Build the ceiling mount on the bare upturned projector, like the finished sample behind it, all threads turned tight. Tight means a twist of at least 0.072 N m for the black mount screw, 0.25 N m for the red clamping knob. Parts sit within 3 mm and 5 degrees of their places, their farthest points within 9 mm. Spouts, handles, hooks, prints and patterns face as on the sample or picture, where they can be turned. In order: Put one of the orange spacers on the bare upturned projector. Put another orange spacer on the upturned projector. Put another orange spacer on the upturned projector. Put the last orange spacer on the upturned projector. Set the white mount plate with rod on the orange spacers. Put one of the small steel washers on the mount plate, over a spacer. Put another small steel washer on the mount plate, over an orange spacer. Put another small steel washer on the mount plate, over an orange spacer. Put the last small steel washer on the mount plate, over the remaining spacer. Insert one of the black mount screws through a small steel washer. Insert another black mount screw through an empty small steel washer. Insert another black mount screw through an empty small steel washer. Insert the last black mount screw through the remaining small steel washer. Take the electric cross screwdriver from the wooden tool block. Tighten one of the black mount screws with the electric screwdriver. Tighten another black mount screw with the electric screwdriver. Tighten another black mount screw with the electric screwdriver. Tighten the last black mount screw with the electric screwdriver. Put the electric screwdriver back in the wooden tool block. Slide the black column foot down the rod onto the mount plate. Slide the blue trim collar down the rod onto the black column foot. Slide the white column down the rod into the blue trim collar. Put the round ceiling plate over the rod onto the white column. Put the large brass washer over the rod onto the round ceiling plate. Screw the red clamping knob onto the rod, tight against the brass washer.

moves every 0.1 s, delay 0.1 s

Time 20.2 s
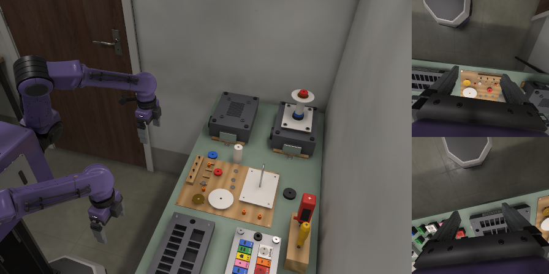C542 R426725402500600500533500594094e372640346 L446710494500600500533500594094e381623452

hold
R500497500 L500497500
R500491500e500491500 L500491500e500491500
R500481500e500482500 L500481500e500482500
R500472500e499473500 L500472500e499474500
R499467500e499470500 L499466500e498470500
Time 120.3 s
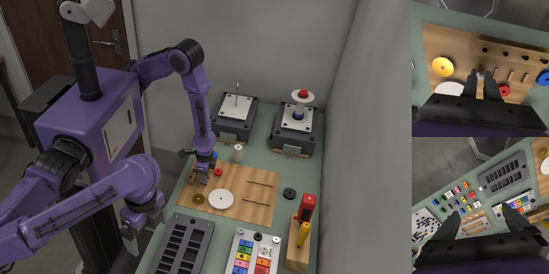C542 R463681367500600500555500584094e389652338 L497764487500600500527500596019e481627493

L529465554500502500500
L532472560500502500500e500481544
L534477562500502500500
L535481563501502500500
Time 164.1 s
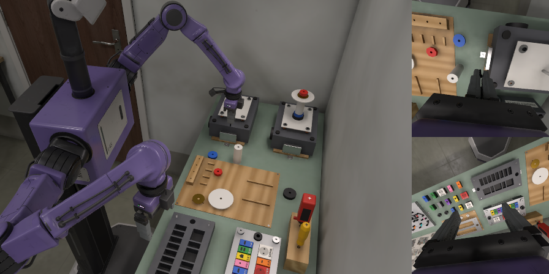C542 R468681378500600500544500590094e398652340 L527735547500600500535500594008e468620552

L535495548
L527501537
L516504523
L508503511501500499500
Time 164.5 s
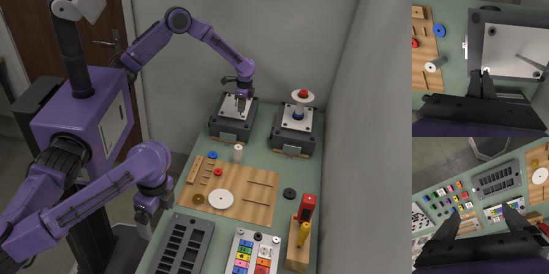C542 R468681378500600500544500590094e398652340 L538732563499600499537501593008e471628560

L503501504
hold
hold
hold
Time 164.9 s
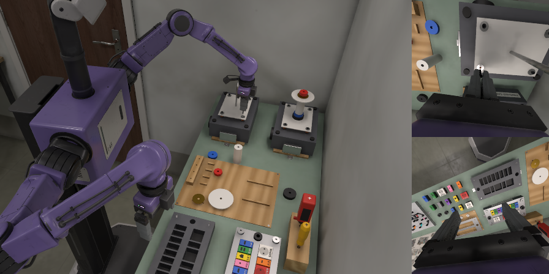C542 R468681378500600500544500590094e398652340 L541733565500600500537500593008e472630560

hold
hold
hold
L500506499501500499500
L501511500501500498500
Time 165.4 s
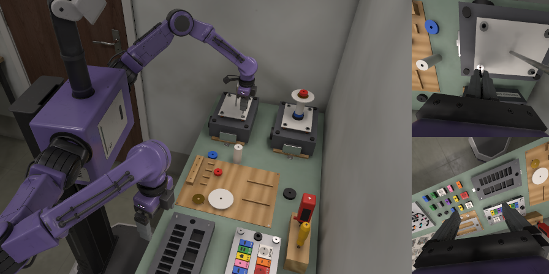C542 R468681378500600500544500590094e398652340 L541733565500600500537500593008e472630560

L501514500
L501512500
L500510500
L500508500
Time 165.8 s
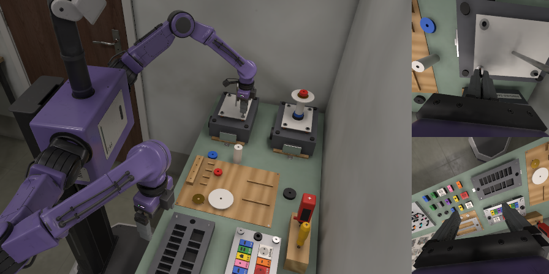C542 R468681378500600500544500590094e398652340 L541737565502600501537499593008e473631560

L500507500
L500506500
hold
L500503500
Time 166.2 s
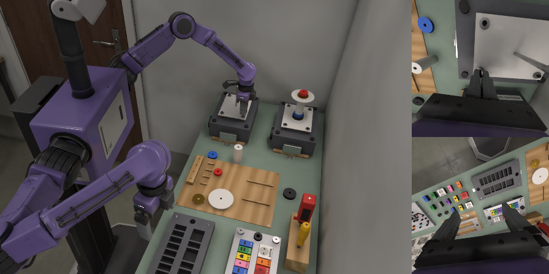C542 R468681378500600500544500590094e398652340 L541739565502600501537498593008e474632560

hold
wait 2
L500505500
L500509500
L500512500
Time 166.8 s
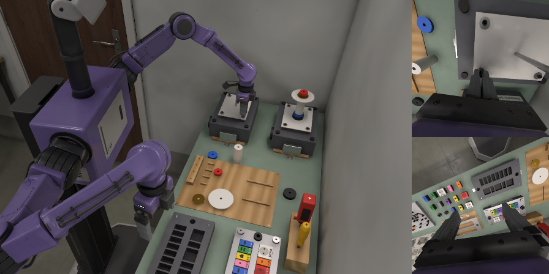C542 R468681378500600500544500590094e398652340 L541740565502600501537498593008e474633560

L500511500
hold
hold
hold
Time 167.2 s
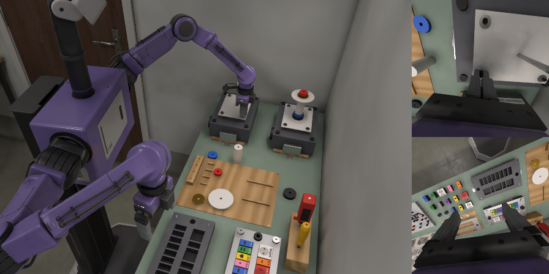C542 R468681378500600500544500590094e398652340 L541743565502600501537499593008e476635560

hold
L500501500500500500511
L500500501
hold
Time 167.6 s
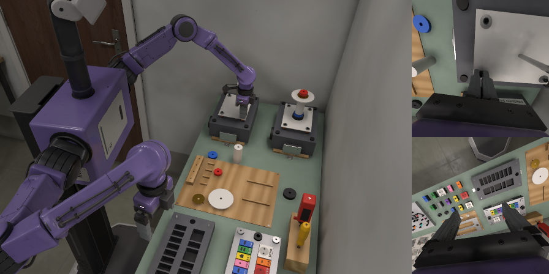C542 R468681378500600500544500590094e398652340 L541743565502600501537499593008e476635560

hold
L500498499
L500490496
L501480490500499500500
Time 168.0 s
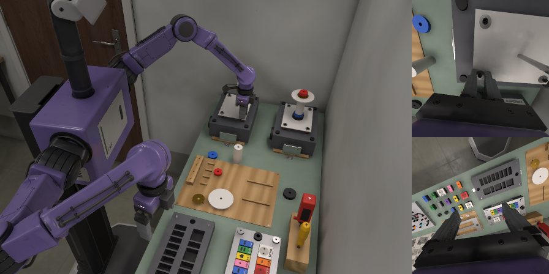C542 R468681378500600500544500590094e398652340 L541743565502600501537498593019e476635560

L504473474500497500500
L507470456500495500500
L509470440500493500500
L510471431500492501500
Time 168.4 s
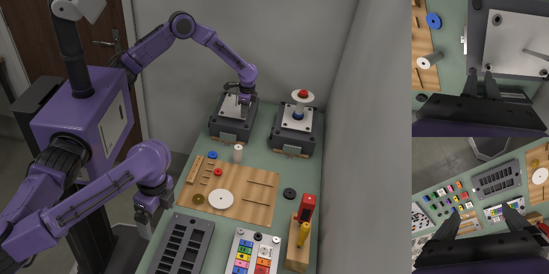C542 R468681378500600500544500590094e398652340 L542736557502600501534498594019e475630556

L510473428500491501500
L510474426500490501540
L510474427499490501540e502493460
L510474426499490500533e502496461
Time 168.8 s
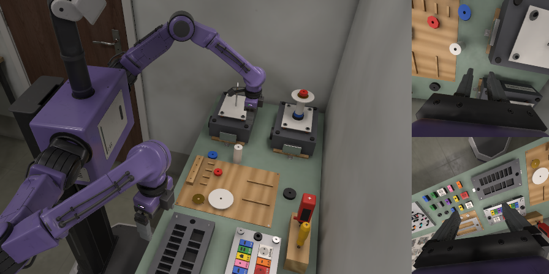C542 R468681378500600500544500590094e398652340 L545727536501600502524498597049e475626543

L510475426499490500500
L510475426499490500500
L510475426499490501500
L510475425499490501500
